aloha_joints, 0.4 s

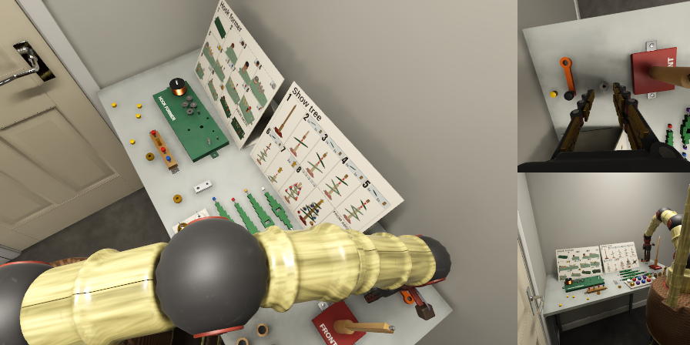R joints 34 43 23 63 -5 50 -104, 631 -422 64, -3 -7 -100, -96 28 1, 40. Torso joints 244. Base. Camera 350 -272 877, 32 33 -89, 73 -69 1
[0.585, 0.755, 0.394, 1.099, -0.095, 0.873, -1.811, 0.30, 0.244, 0.000, 0.000, 0.000]

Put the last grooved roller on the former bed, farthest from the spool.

[0.586, 0.758, 0.397, 1.099, -0.096, 0.866, -1.811, 0.30, 0.244, 0.000, 0.000, 0.000]
